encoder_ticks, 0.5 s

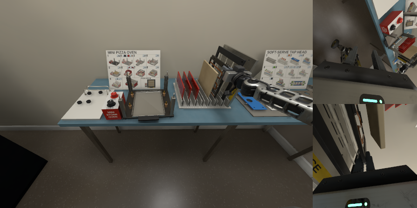R joints 48 69 -56 84 -29 -21 -73, 640 -482 1101, 99 -14 -2, 14 99 0, 8. L joints 82 107 -65 112 -60 83 -137, 323 414 1135, 31 -40 -86, 48 -72 50, 43. Torso joints 466. Base. Head -8 42. Camera 123 -12 1345, 74 -10 -67, -14 -99 0
2598,2828,1410,3005,1717,1813,1217,8,2977,3268,1311,3327,1370,2994,484,43,466,0,0,2048,1957,2526

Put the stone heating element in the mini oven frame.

2972,2881,1088,3034,2354,1777,728,0,2977,3269,1310,3327,1370,2994,483,43,466,0,0,2048,1958,2524
